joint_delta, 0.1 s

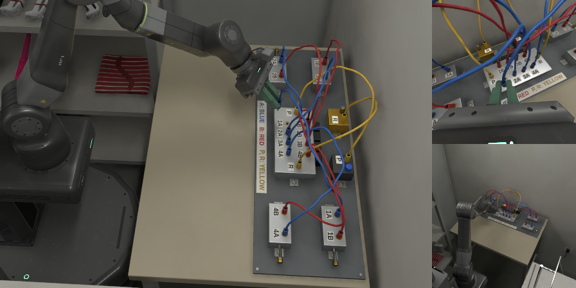R joints -17 36 90 -56 29 82, 697 60 907, 63 -24 -74, -35 -94 0, 11. Torso joints 329. Base. Camera 584 -811 1948, -3 57 -82, 100 5 0

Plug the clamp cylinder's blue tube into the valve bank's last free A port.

R526540497382463601489 B500500500
